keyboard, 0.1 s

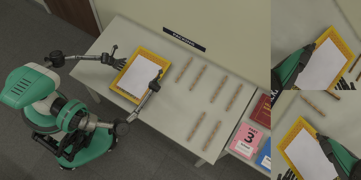R -45 1763 780, -62 49 61, 64 77 3, 28, tips 56 104 74, 26 141 100, 5 154 102, -18 145 97, -40 123 85. L -178 1763 865, 81 48 -34, 21 -78 -59, 30, tips 56 -104 75, 27 -144 97, 5 -153 102, -17 -145 98, -40 -122 85. Base. Camera 2639, -7 93 36, 100 7 0

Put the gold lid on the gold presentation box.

R> x15 middle 0 -2 0 L> x15 ring 0 0 -1
